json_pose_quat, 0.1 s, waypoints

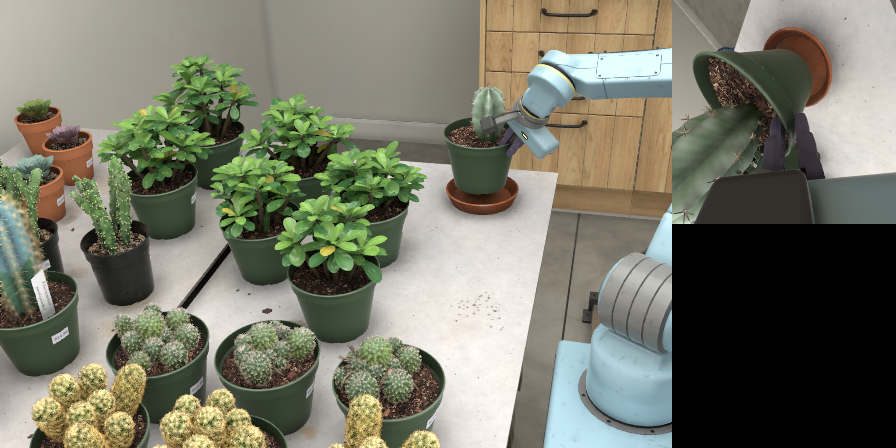R 322 -454 151, 46 -30 -83, -71 45 -55, 11. Camera 147 969 848, 31 -80 -52, -95 -31 -8
{"arm": {"position": [0.322, -0.454, 0.151], "rotation": [0.138, -0.462, 0.839, -0.252], "gripper": 0.011}}

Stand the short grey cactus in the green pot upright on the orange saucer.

{"arm": {"position": [0.320, -0.453, 0.143], "rotation": [0.142, -0.461, 0.837, -0.259], "gripper": 0.000}}
